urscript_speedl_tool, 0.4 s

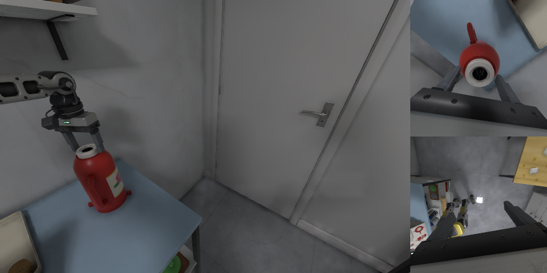R 466 34 92, 0 100 0, 96 0 -28, 110. L -391 299 424, 0 100 0, -100 0 7, 78. Base. Head 16 31. Camera 564, 0 52 86, 100 0 0

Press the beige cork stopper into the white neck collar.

speedl(in_tool([0.000, 0.000, 0.000, 0.00, 0.00, 0.00]), a=5) # right
rq_move(0) # right
speedl(in_tool([-0.002, -0.006, -0.057, 0.00, 0.00, -0.03]), a=5) # left
rq_move(74) # left
set_base([0.000, 0.000, 0.000])
set_head([0.00, 0.00])
